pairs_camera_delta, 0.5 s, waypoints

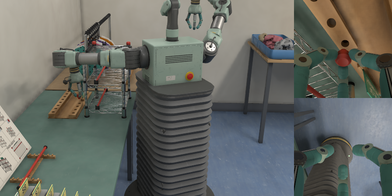R 316 -477 2402, 0 94 35, 82 21 -54, 36, tips 0 -26 147, 22 13 147, -23 13 147. L -425 -21 2233, 10 92 38, -99 6 10, 21, tips 0 19 146, 16 -9 145, -16 -9 145. Base. Camera 850, 0 -94 -35

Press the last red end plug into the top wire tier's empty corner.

R: position x=+0 y=+0 z=+0 grip=-1 index index_x=+0 index_y=+0 index_z=+0 middle middle_x=+0 middle_y=+0 middle_z=+0 | L: position x=+1 y=-202 z=-77 rotation rx=+0.1 ry=+21.1 rz=+8.4 grip=-15 thumb thumb_x=+0 thumb_y=-14 thumb_z=-6 index index_x=-17 index_y=+9 index_z=-9 middle middle_x=+16 middle_y=+9 middle_z=-9 | base forward=+0 left=+0 turn_left=+0.0
